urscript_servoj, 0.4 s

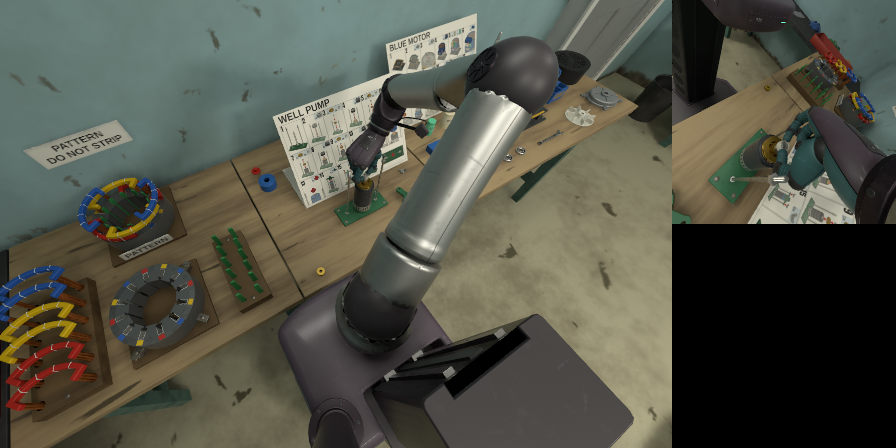R joints 65 47 37 90 -2 78 -135, 396 -211 154, 0 0 -100, -27 96 0, 5, tips 18 32 106, 18 60 108, 6 45 63, -11 43 56, -22 42 51. Torso joints 670. Base. Head -31 60. Camera -1 118 779, 43 -25 -87, -51 -86 0
servoj([1.1399, 0.8179, 0.6533, 1.5715, -0.0320, 1.3687, -2.3637])
rq_move(241)
set_thumb([0.018, 0.032, 0.106])
set_index([0.018, 0.060, 0.108])
set_middle([0.006, 0.045, 0.063])
set_ring([-0.011, 0.043, 0.056])
set_little([-0.022, 0.042, 0.051])
set_torso([0.670])
set_base([0.000, 0.000, 0.0000])
set_head([-0.5355, 1.0505])

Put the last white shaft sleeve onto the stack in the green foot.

servoj([1.1346, 0.8414, 0.6437, 1.5771, -0.0425, 1.3422, -2.3692])
rq_move(255)
set_thumb([0.019, 0.039, 0.103])
set_index([0.020, 0.053, 0.104])
set_ring([-0.010, 0.042, 0.056])
set_little([-0.021, 0.041, 0.051])
